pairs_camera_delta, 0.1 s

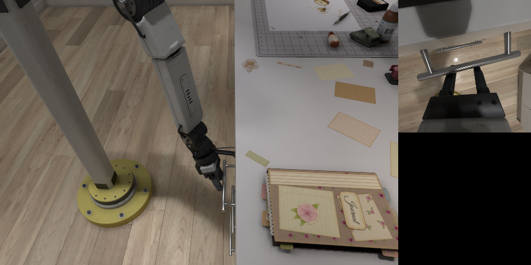R 62 146 814, 40 78 48, -17 59 -79, 33. Camera 721, -4 -67 -74

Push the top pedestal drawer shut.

position x=+27 y=+1 z=-3 rotation rx=+0.5 ry=+1.1 rz=-1.5 grip=-1
